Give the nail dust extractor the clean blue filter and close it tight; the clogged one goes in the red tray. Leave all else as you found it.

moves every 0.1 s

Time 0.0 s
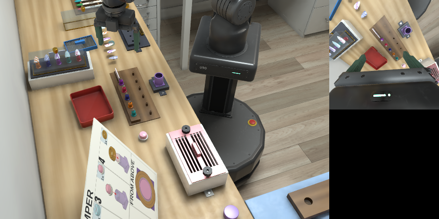C548 R465684482500600500597500477110e535574514

R501499500500500500460
R504499497500504500460
R509497492500510500460
R516495484500519500500
R522493477500527500460
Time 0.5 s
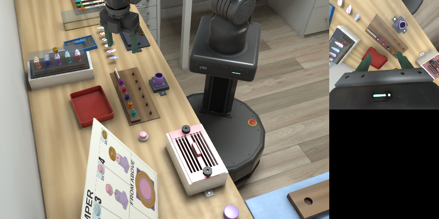C548 R469682477500600500590500457065e537573514

R525492473500532500462
R527491471500535500500
R528491470500536500500
R528491470499537500500
R527491470499537500500
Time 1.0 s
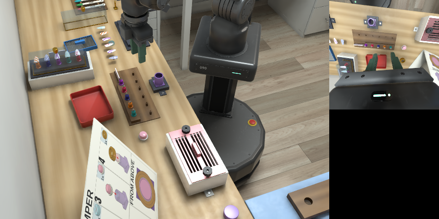C548 R483678461500600500544500410037e544572512

R527491471500536500500
R527492471500536500500
R527492470499537500500
R527491471499537500500
R527491471499536500500
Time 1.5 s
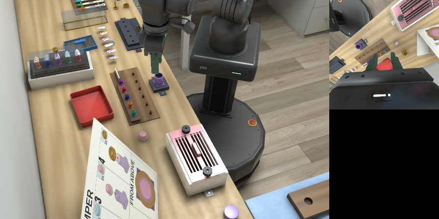C548 R497673444500600500478500402037e549572509

R527491471499536500500
R527492471499537500500
R526492471500537499500
R526492471500536499500
R525492473499535500500
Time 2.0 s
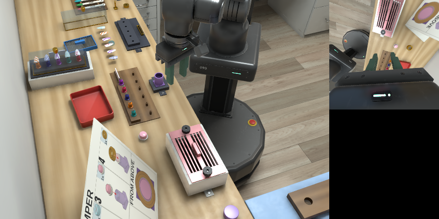C548 R511669428500600501422500438037e552574503

R524492475499532500500
R519493481499526500500
R513496487500518500500
R507497493500510500500
hold
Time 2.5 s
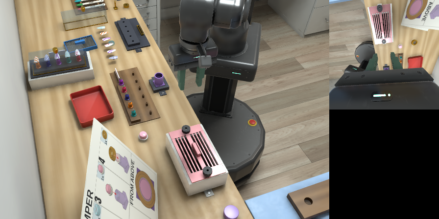C548 R519667419500600501405500469037e554575498

hold
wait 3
R501499502
hold
R500499502
hold
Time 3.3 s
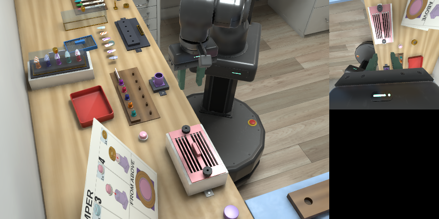C548 R519667420500600501405500469037e554575499

hold
hold
R501503501e500504501
R501510501e500510501
R500516501e500517501
R500521501e500521500
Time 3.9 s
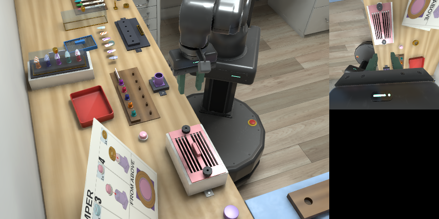C548 R519672420500600500405500469037e554579499

R500526501e500522499
R501524501e500521499
R500521501e500520500
R500519501e500520501
R500519501e500520501
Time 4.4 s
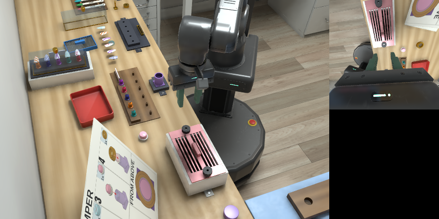C548 R519685420500600500405500469037e554591498

R501519501e500520501
R501519501e500520501
R500520501e500521500
R500520500e500521500
R500520500e500521500
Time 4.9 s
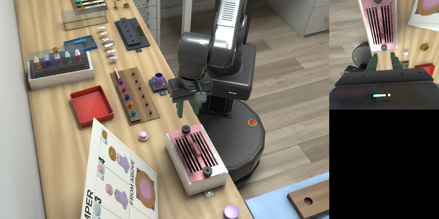C548 R519696420500600500405500469037e554602498

R500519501e500520501
R500516501e500519502
R501509501e500515503
R501503501
hold
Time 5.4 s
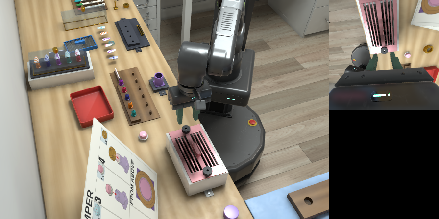C548 R519702420500600500405500469037e554611499

hold
hold
hold
R500504501499503500500
R500509502499506500500
R500516502500510500500
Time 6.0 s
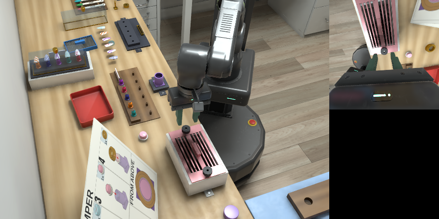C548 R519705420500600500403500475037e554610498

R500520502500513500500
R500522501500513499500
R500520502499512499500
R500515502500509500500
R500509501500506500500
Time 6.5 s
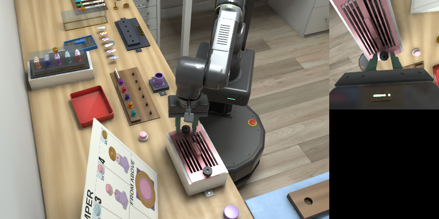C548 R518715420501600500400501496037e553612494

hold
hold
hold
R500500501500500501462
hold
hold
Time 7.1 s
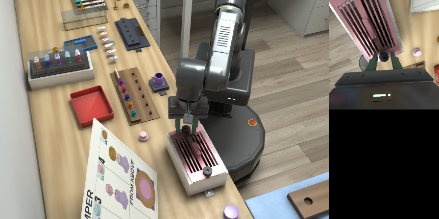C548 R518716420500600500400500498037e553612494

R501499502
hold
R500499501
hold
hold
R500499501500488500500
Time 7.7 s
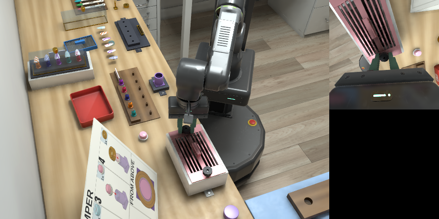C548 R518716420500600500400500496025e553612494

R500499501500466500500
R500499501500450500500
R500499501500446500500
R500499501500446500500
R500499501500445500500
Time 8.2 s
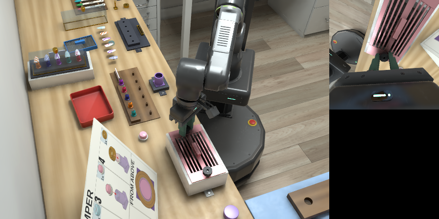C548 R519716420500600500443500418025e553612494

R500499501500445500500
R500499501500445500500
R500499501500445500500
R500499501500446500500
R500499501500446500500
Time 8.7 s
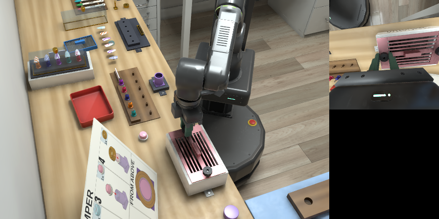C548 R519716420501600500541499409025e553612494

R500499501500445500500
R500499501500445501500
R500499501500445501500
R500499501500445501500
R500499501500446500500
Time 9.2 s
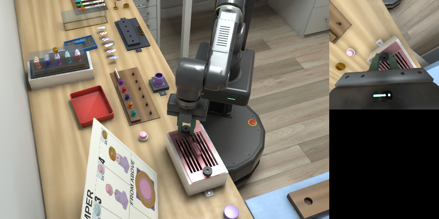C548 R519716420501600500599499488025e553612494

R500499501500446501500
R500499501500445501500
R500499501500445501500
R500499501499445501500
R500499501499445501500
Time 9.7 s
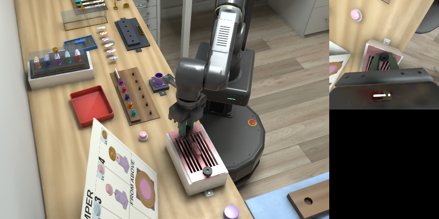C548 R518716420501600500561500579025e553612494

R500498501499445501500
R500498501500446501500
R500498501499446501500
R500498501499445500500
R500498501499445500500
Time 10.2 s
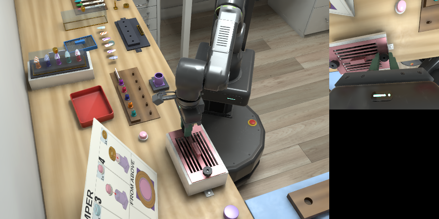C548 R518716420501600500464500593025e553612494

R500498501499445500500
R500498501499445500500
R500498501499457500510
R500498501499477500509
R500498501499491500500
